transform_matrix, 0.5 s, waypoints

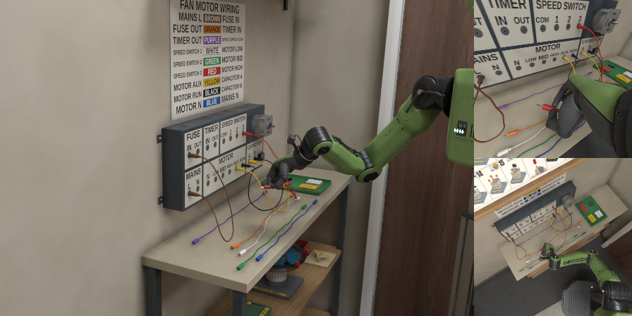R 471 -416 165, 50 1 -87, -12 -99 -8, 0, tips 18 36 106, 18 57 108, 6 45 62, -10 43 56. Base. Camera 1206 844 647, -42 -87 -25, -90 43 2
matrix: 0.859 -0.118 0.498 0.471 -0.144 -0.989 0.013 -0.416 0.491 -0.083 -0.867 0.165; gripper: 0.000; thumb: 0.018 0.036 0.106; index: 0.018 0.057 0.108; middle: 0.006 0.045 0.062; ring: -0.010 0.043 0.056
base: 0.000 0.000 0.000

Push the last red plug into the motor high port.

matrix: 0.849 -0.161 0.502 0.464 -0.174 -0.984 -0.021 -0.427 0.498 -0.070 -0.864 0.170; thumb: 0.018 0.041 0.104; index: 0.019 0.052 0.106; middle: 0.006 0.045 0.063
